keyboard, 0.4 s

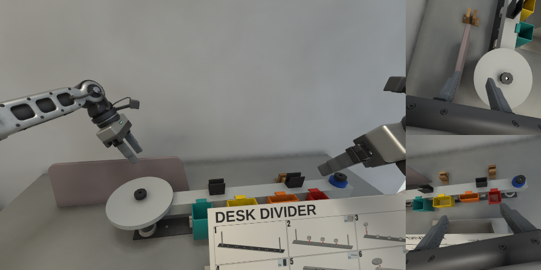R 286 202 280, -14 82 55, 97 0 25, 99. L -209 291 460, 43 90 5, 12 -1 -99, 50. Base. Head 6 26. Camera 1267, 0 44 90, 100 0 0

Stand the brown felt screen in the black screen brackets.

L> a79 w19
